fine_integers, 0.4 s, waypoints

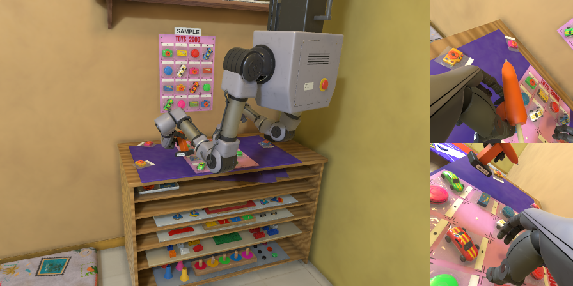R 520 -143 803, 0 0 -100, 52 85 0, 53, tips 15 13 125, 24 81 125, 5 81 125, -11 40 66, -27 38 59. L 515 148 875, 8 -90 -43, -79 -33 52, 29, tips 15 -16 125, 23 -74 126, 5 -45 63, -12 -43 55, -28 -40 50. Base. Camera -682 945 1357, 72 -62 -32, -64 -77 4
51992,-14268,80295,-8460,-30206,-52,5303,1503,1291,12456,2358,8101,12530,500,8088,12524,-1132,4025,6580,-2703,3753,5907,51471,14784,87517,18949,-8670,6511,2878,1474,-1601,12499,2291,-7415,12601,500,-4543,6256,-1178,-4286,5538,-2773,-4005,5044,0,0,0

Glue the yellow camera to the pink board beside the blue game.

51938,-13432,80331,-8860,-30117,-9,5424,1500,1309,12452,2357,8189,12531,500,8180,12524,-1143,3981,6632,-2702,3847,5944,51219,14767,87668,19018,-10206,8074,1374,1772,-2852,12362,2081,-5810,12195,500,-4545,6248,-1177,-4289,5530,-2772,-4008,5038,-20,-13,-3
